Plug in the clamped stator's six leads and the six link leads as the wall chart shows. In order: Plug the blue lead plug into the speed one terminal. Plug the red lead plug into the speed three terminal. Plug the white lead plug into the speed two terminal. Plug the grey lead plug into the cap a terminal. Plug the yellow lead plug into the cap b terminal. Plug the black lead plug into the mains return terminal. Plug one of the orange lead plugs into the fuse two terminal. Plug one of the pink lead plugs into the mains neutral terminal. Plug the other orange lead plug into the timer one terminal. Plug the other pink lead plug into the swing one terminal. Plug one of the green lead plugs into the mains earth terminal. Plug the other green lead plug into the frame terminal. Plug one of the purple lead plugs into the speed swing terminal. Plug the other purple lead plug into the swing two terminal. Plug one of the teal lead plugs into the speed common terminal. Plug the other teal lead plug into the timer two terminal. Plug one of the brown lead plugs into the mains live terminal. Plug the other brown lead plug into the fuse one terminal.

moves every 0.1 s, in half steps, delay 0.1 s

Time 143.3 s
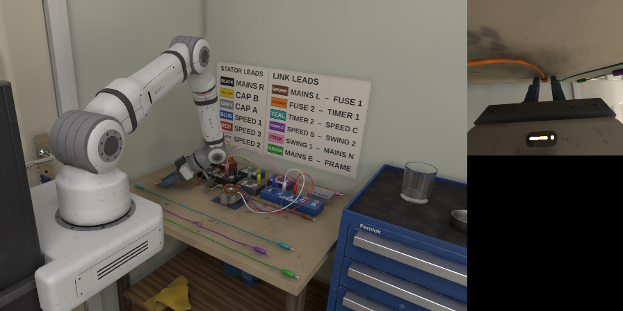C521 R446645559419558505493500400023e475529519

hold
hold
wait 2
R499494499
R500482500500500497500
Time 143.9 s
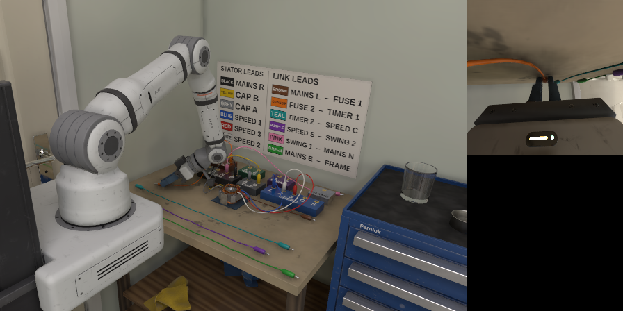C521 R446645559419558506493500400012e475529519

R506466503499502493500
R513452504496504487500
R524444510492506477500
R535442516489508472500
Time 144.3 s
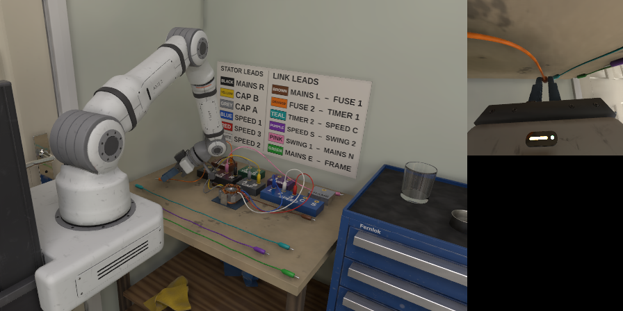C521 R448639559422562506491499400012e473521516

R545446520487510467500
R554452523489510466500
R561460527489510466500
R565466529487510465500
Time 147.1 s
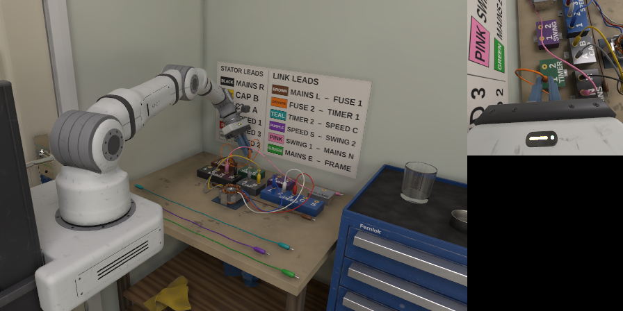C521 R524627591546582467440501420012e467549528

R501526499
R501518499
R503512497
R507508496
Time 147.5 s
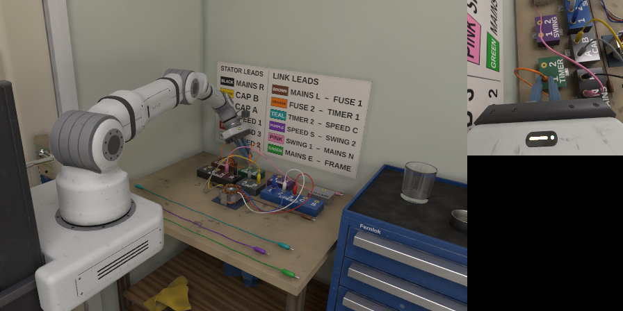C521 R525631590546582467440501420012e467552528

R507508496
R506508494
R501508496
R500514497
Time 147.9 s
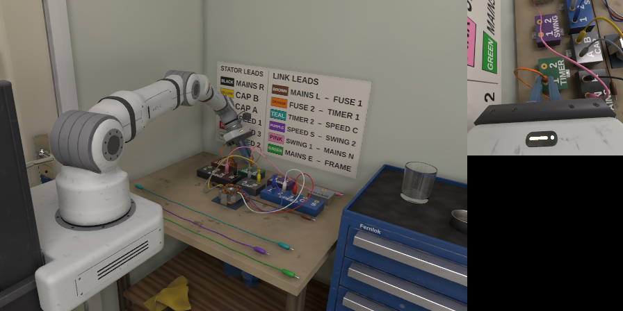C521 R526633590546582467440501420012e468553528

R500522497
R501528499
R500530497
R500536497
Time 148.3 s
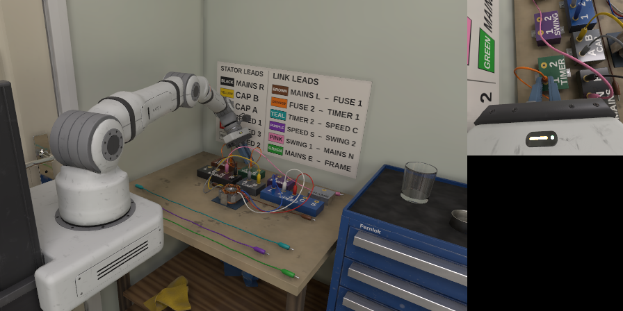C521 R526635590546582467440502420012e468555528

R500534497
hold
R500518497
R500508497
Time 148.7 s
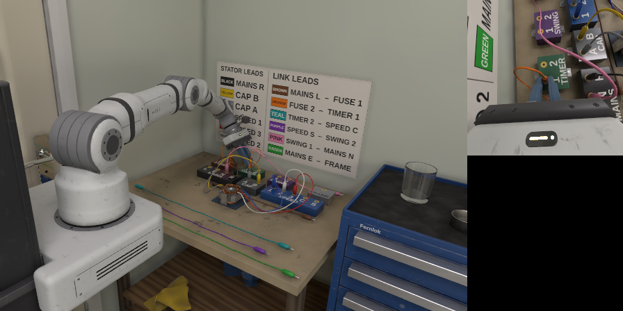C521 R526636590547581467440502420012e467557528

R500504497
R500500497
hold
hold
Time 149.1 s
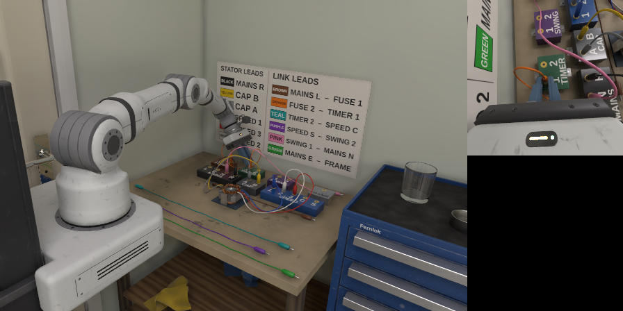C521 R526636590547582467440502420012e468556528

R500500497499500501511
hold
hold
hold
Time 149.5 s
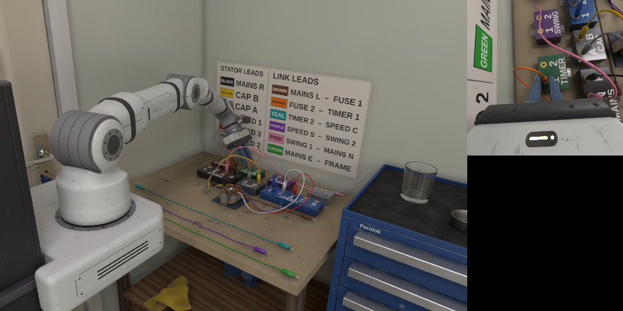C521 R526636590546582466440501420020e468556528

R496490504
R486478511
R473458518
R462442527
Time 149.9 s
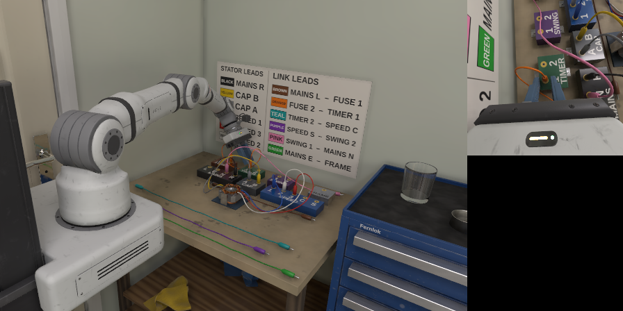C521 R525635590546582466440501420023e467556528

R467438524499496501500
R480448514496492501500
R496454504490484504500
R501452499483476506500
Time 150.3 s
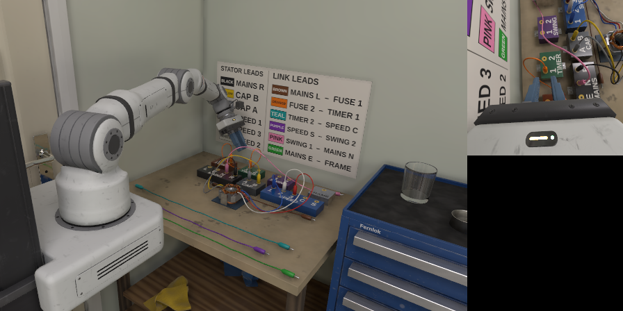C521 R518622595546582467442500418023e463551529

R506446497480470506500
R507444496479468507500
R513444493479468507500
R518446490479468507500
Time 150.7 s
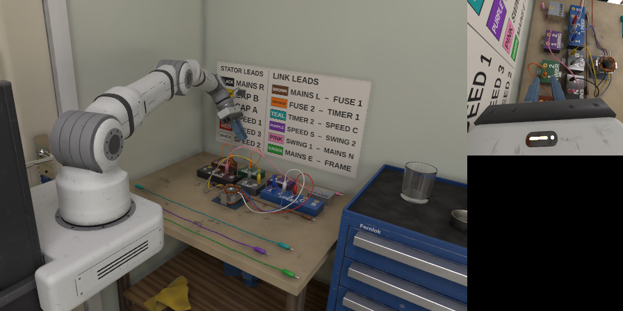C521 R519613595549580466458488410023e462545528

R523450486479468507500
R526452483477468508500
R530456482477470508500
R535460479477470508500
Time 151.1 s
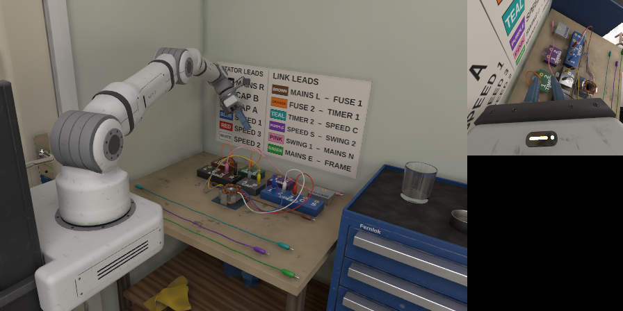C521 R524601592554577466484469406023e463537526

R538466476477470508500
R540468475477470508500
R543474475477470508500
R544478473476470507500
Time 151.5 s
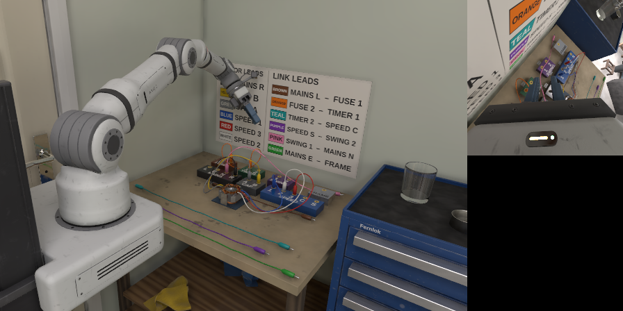C521 R532593587557575465507454412023e466530523

R545482472476470507500
R545488469475470508500
R547492470475472508500
R547496470476472510500
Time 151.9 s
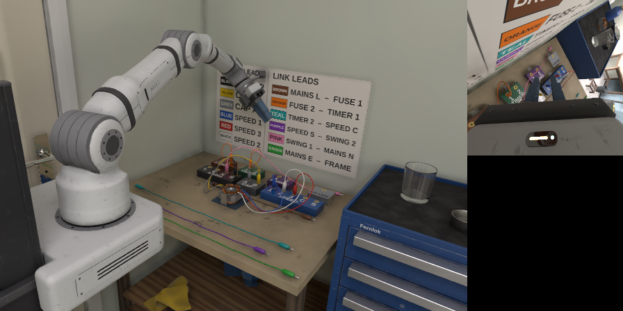C521 R541589581560572465529440426023e470524519

R547500470476472510500
R547502470475472508500
R547506470475472508500
R545510472475472508500
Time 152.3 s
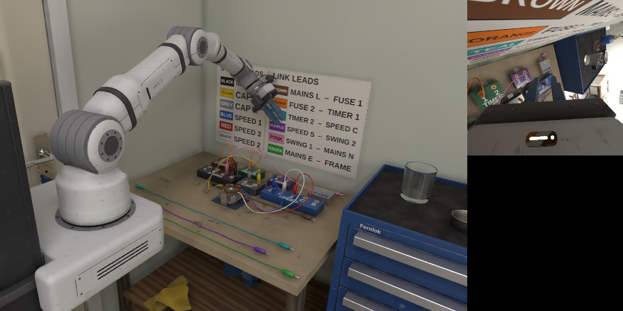C521 R550589575562570465545431443023e474522516

R544514470475472508500
R544518473475472508500
R544522473473472510500
R541524473473472510500
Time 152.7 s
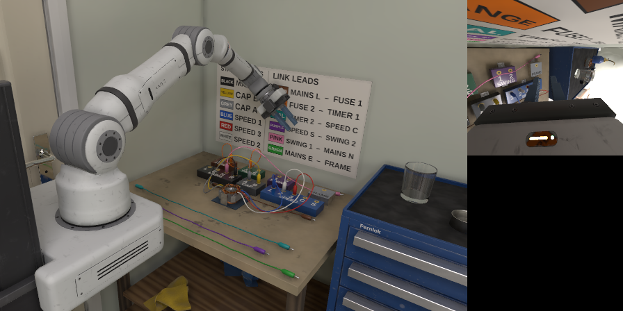C521 R561592569566567466561426471023e479522514

R540526475475474508500
R538530476475474508500
R537534478473474510500
R535536476473474510500
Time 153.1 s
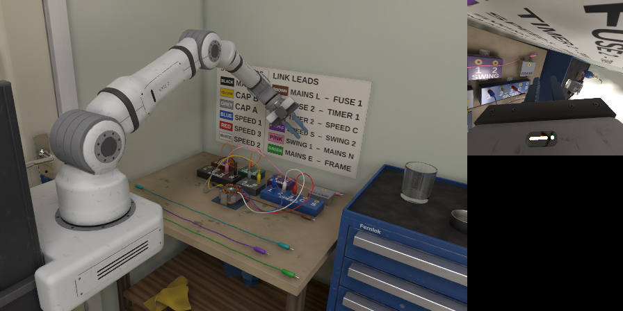C521 R570598563568565466569427499023e483524512

R533536479473474510500
R531540480473474510500
R528544483473474510500
R526544486473474510500
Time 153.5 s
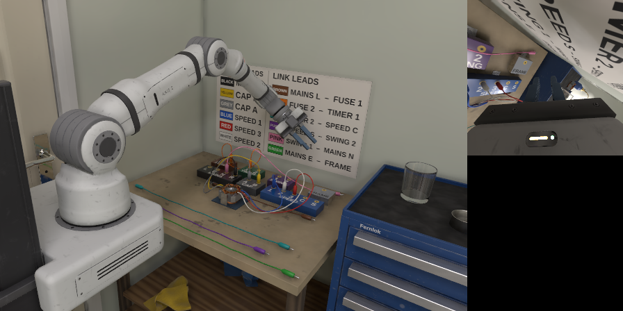C521 R577606559570563466572436527023e488529511

R523546486472474508500
R521548487472474508500
R517550489473474510500
R516550490473474510500
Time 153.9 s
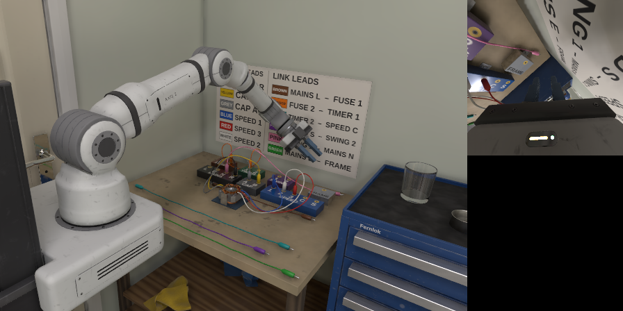C521 R583617556572561467568449553023e491536511

R513552490473474510500
R511550494472476511500
R508546497470476510500
R506540497472476508500
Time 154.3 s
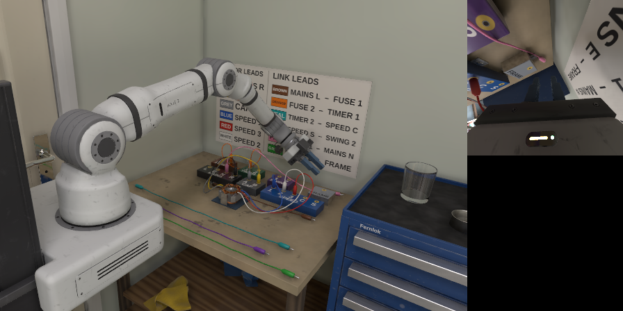C521 R586627554573560468559467574023e494543511

R503528497477478508500
R501516499483484506500
R500508500490490504500
R499504501496496501500
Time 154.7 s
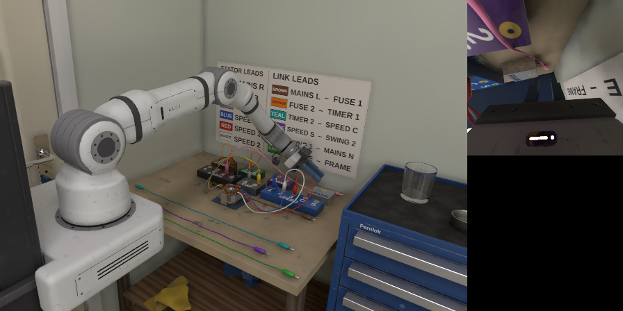C521 R587634554575559469549483585023e494548512

hold
hold
R517504494
R537510489
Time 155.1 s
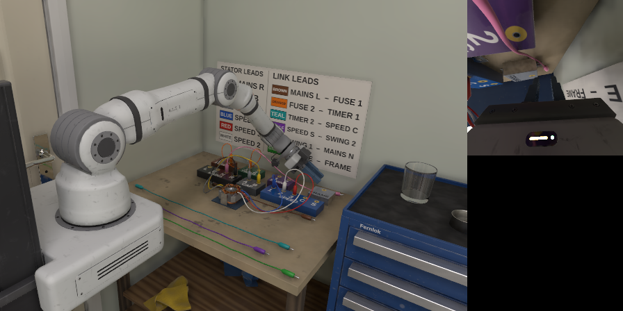C521 R587634554575559469547486587023e494549512

R554522483500498500500
R558528482
R544534485
R527536490
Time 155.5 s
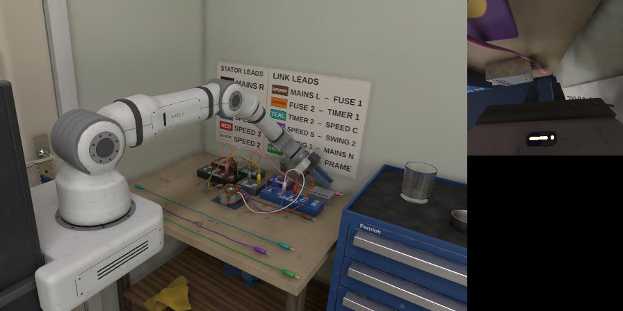C521 R596639551575559470546487588023e499557509

R513528496
R508530497501498499477
hold
hold
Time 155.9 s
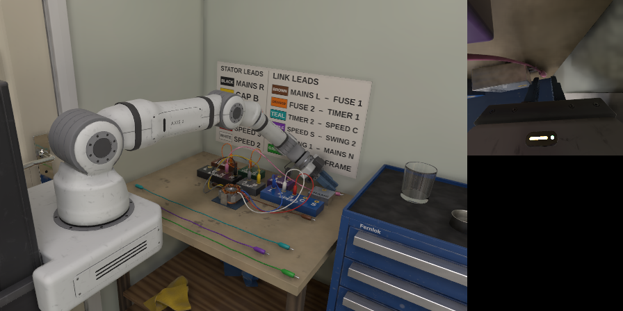C521 R599641550575558470546486588023e500564508

R511530503
hold
hold
hold
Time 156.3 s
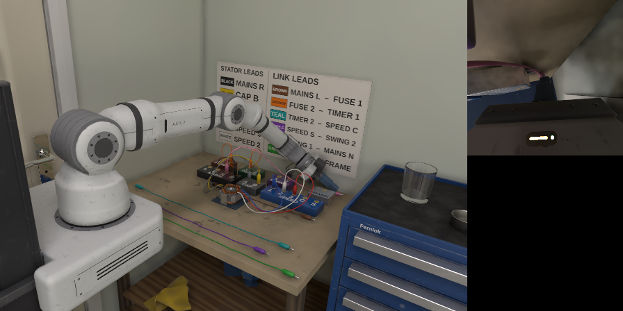C521 R600642550577557470545485588000e501564508

hold
hold
R497514497500500506523
R496502499501502507500
R494476500504502507500
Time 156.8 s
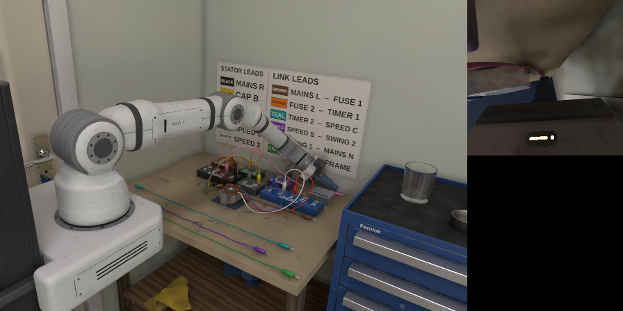C521 R600642550577557470545485588000e501564508

R490448501504502507500
R476420507506500506500
R460418511506500506500
R445428518504500504500
